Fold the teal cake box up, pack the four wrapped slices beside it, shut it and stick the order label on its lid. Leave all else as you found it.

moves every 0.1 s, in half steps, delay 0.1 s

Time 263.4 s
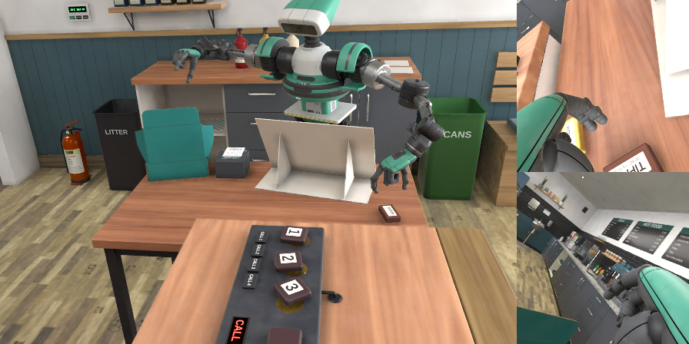C525 R424605705471572437469431435055t515499624i515594625m506543574r490540566l479539560e450608834 L601677585500600500599500510080t515501624i524406626m506406625r490460566l478461560e638623666

L501554488t500495500i500504500m500505500
L500572487500502500500t500495500m500505500
L500574491500502500500t500495500i500504500m500505500
L500568496t500496500i500504500m500504500
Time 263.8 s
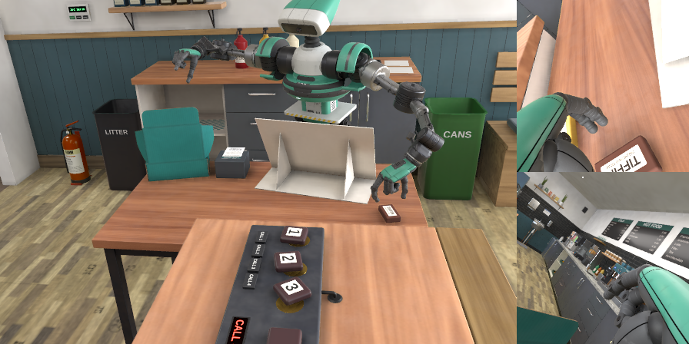C525 R424605705471572437469431435055t515499624i515594625m506543574r490540566l479539560e450608834 L601686584500600500600500509072t515497624i524409626m506410625r490460566l478461560e633627664

L500554500t500498500i500500499m500501500
L500530500t500493500i500502500m500503500r500500499l501500499
L500510500t500499500i500501500m500501500r501500500l501500500
Li500502500r500500501
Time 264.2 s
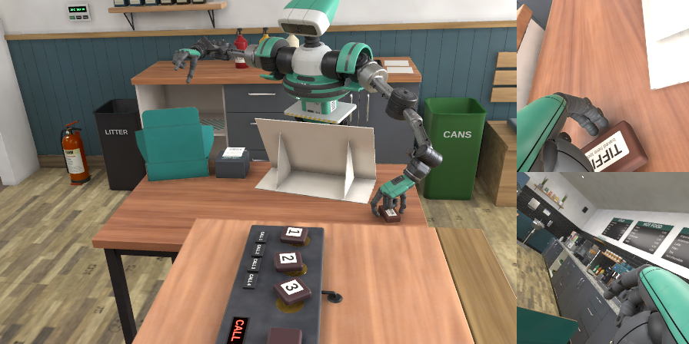C525 R424605705471572437469431435055t515499624i515594625m506543574r490540566l479539560e450608834 L601698583500600500600500508066t515493624i524411625m506413625r490460566l479461559e627632662

Lr500500501
Lt500497500i500503500m500503500
Lt500495500i500506500m500505500
hold
Lt500495500i500505500m500505500
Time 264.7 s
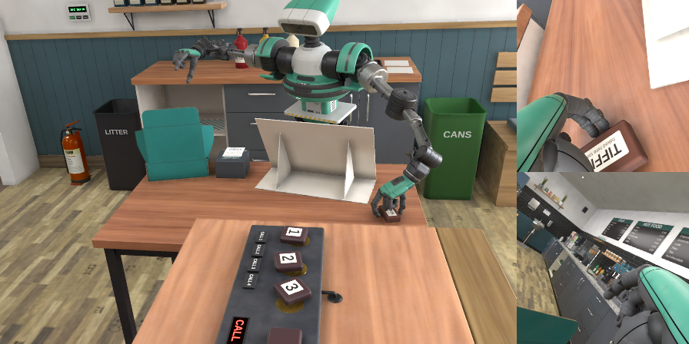C525 R424605705471572437469431435055t515499624i515594625m506543574r490540566l479539560e450608834 L601698583500600500600500508059t515490624i524416625m506416625r490460566l479461560e627632662

Lt500496500i500505500m500505500
Lt500496500i500505500m500505500
Lt500496500i500505500m500505500
Lt500496500i500505500m500505500
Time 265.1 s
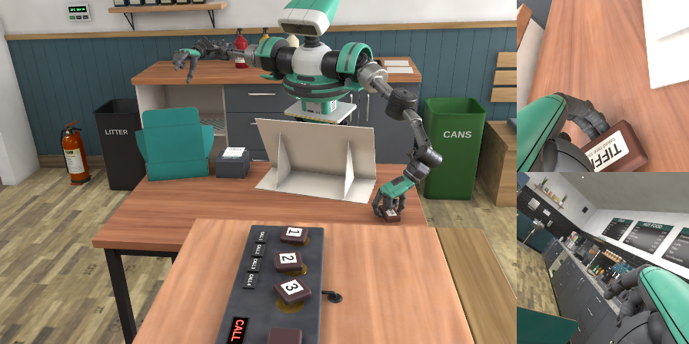C525 R424605705471572437469431435055t515499624i515594625m506543574r490540566l479539560e450608834 L601698583500600500600500508048t515485624i524422625m506423625r490460566l479461560e627632662

Lt499500500i501500500m500501500
Lt500495500i500501500m500501500r500500499l500500499
Lt501490499i499503500m500503499r500500497l500500498
Lt501487498i499505499m500505498l500500497
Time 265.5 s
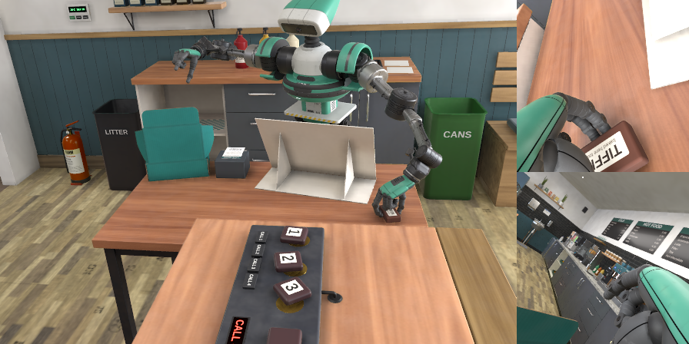C525 R424605705471572437469431435055t515499624i515594625m506543574r490540566l479539560e450608834 L601698583500600500600500508046t515485625i524424625m506424626r490460566l479461559e627632662

Lt501489498r500500497
Lt501488498i500507499m500507498r500500497l501499497
Lr500500497
Lr500500497l501499498
Lr500500497l500500498
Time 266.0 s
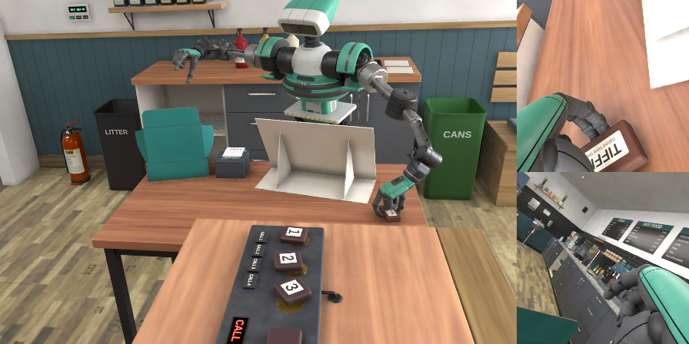C525 R424605705471572437469431435055t515499624i515594625m506543574r490540566l479539560e450608834 L601698583500600500600500508044t515483624i524425625m506424625r490460562l479460555e627632662

L500494500
L500470500r500499497l500500498
L500442500
L493416503
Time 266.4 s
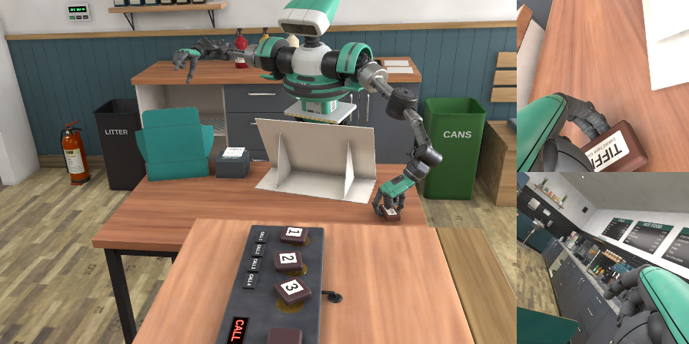C525 R424605705471572437469431435055t515499624i515594625m506543574r490540566l479539560e450608834 L601696583500600500600500508044t515483624i524425625m506425625r490460559l479460553e628631662

L484400508500496500500r499499498l500499499e544458510
L466400511499492498500
L448408517501490497500
L437414520501488497500r500498499l500499499
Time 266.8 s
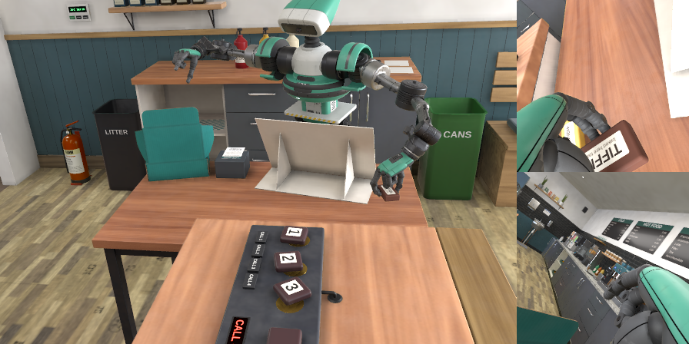C525 R424605705471572437469431435055t515499624i515594625m506543574r490540566l479539560e450608834 L598676584501600500599500511044t515483624i524425625m506425625r490458556l479459552e637623665

L433416522501486497500
L433418526501486497500
L433418531502486499500
L432420534502486499500
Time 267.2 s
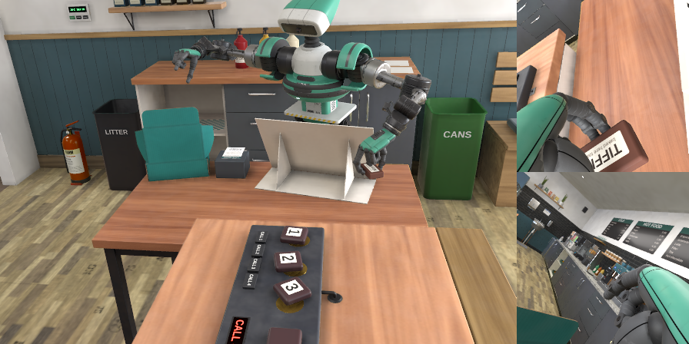C525 R424605705471572437469431435055t515499624i515594625m506543574r490540566l479539560e450608834 L583659589503600500598497521044t515483624i524425625m506425625r490457556l478458551e640619666

L433422537502488499500
L433426542501488497500
L433428546501486497500
L434432552502486499500
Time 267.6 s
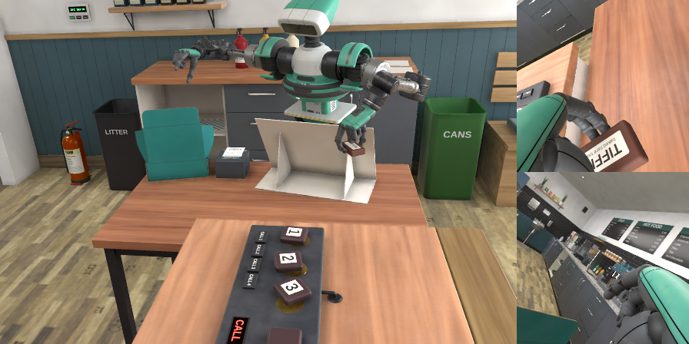C525 R424605705471572437469431435055t515499624i515594625m506543574r490540566l479539560e450608834 L569642596504600501595495530044t515483624i524425625m506425625r490457556l478458551e638616665

L435436556502488499500e485480491
L440444561502490499500e482482490
L448452559500490500500e482488490
L462468551500492500500e489492494
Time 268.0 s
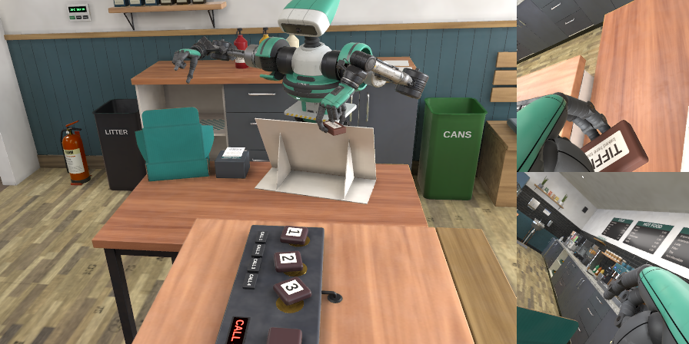C525 R424605705471572437469431435055t515499624i515594625m506543574r490540566l479539560e450608834 L555629608505600502592494539044t515483624i524425625m506425625r490457556l478458551e635613662

L473478541502494499500
L471478551501494502500
L463478568501494502500
L465482571500494500500
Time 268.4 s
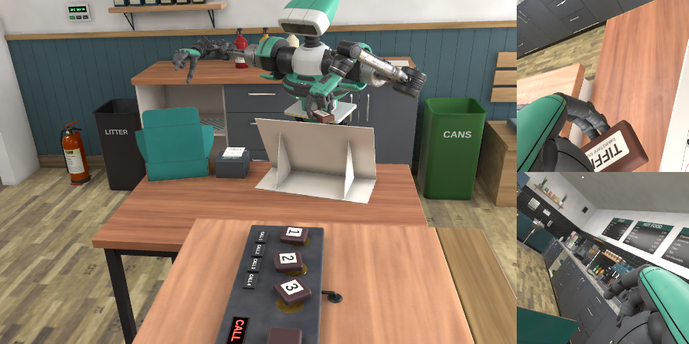C525 R424605705471572437469431435055t515499624i515594625m506543574r490540566l479539560e450608834 L547623618505600503590494544044t515483624i524425625m506425625r490457556l478458551e633611662

L471486562500494500500
L484492536
hold
hold
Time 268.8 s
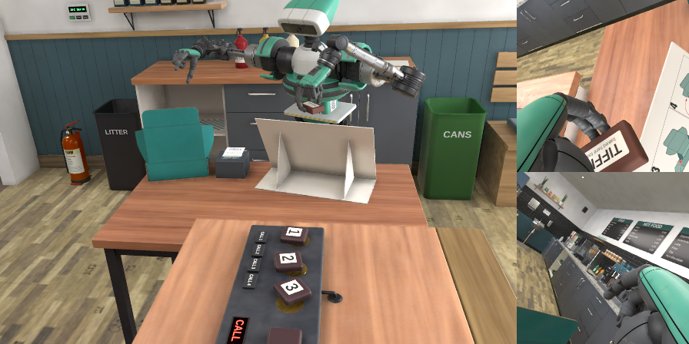C525 R423605705471572437469431435055t515499624i515594625m506543574r490540566l479539560e450608834 L541620631505600502588495547044t515483624i524425625m506425625r490457556l478458551e631611661

hold
hold
B501494502
B502483506
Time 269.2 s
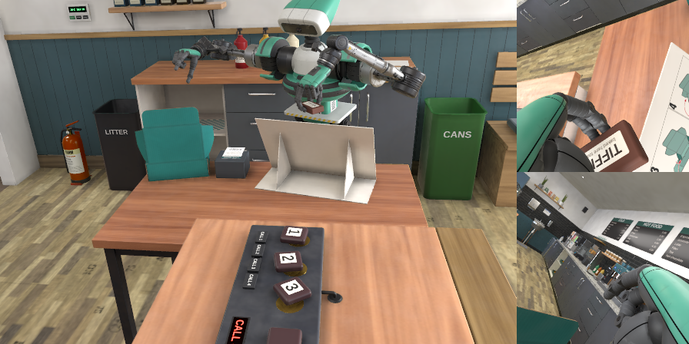C525 R424605705471572437469431435055t515499624i515594625m506543574r490540566l479539560e450608834 L541620631505600503588494547044t515483624i524425625m506425625r490457556l478458551e631611661

B504470511
B505459514
B506450517
B507444519
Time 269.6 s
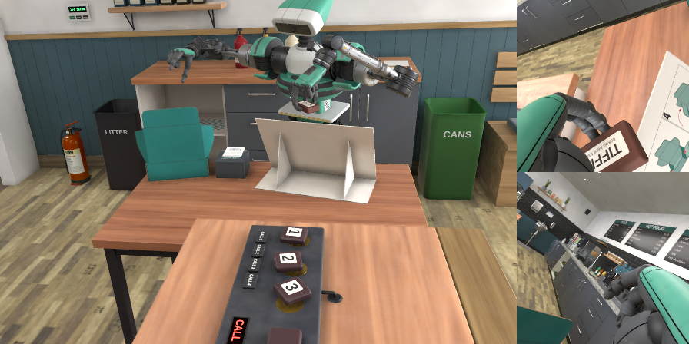C525 R416605706472572437471431434055t515499624i515594625m506543574r490540566l479539560e438608836 L536620635504600503587495550044t515483624i524425625m506425625r490457556l478458551e624611668

B508441521
B508442521
B507445520
B506450517
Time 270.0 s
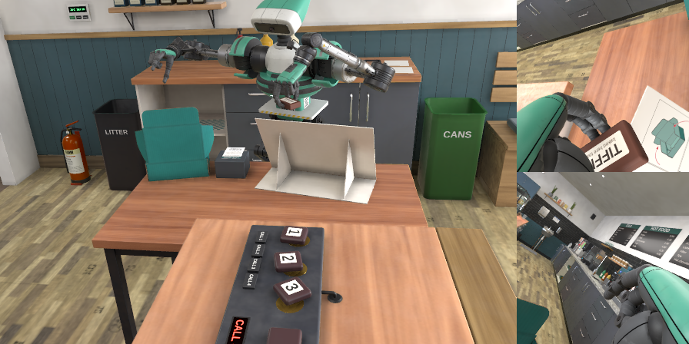C525 R397605709476572435475431432055t515499624i515594625m506543574r490540566l479539560e413608840 L521620646505600503583494555044t515483624i524425625m506425625r490457556l478458551e608611684

B505458515
B504469511
B503481507
hold
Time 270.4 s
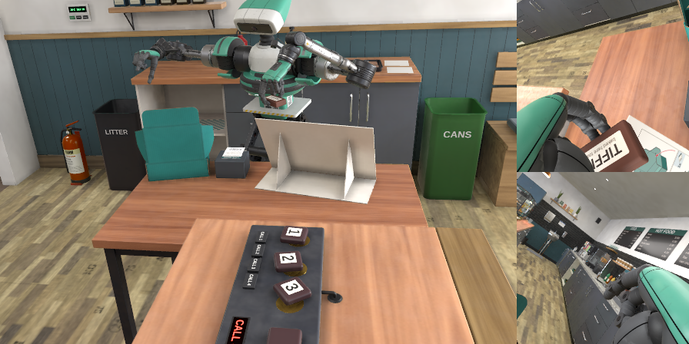C525 R383606711480572434478431432055t515499624i515594625m506543574r490540566l479539560e393608842 L509620653505600503581494559044t515483624i524425625m506425625r490457556l478458551e596611694

hold
hold
hold
hold
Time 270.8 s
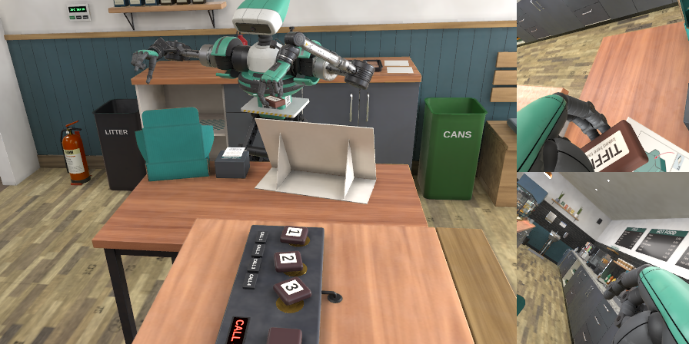C525 R383605710480572434479431431055t515499624i515594625m506543574r490540566l479539560e391608841 L510620653504600504581495559044t515483624i524425625m506425625r490457556l478458551e595611695

hold
Lt502488498i499507499m500506499
hold
hold
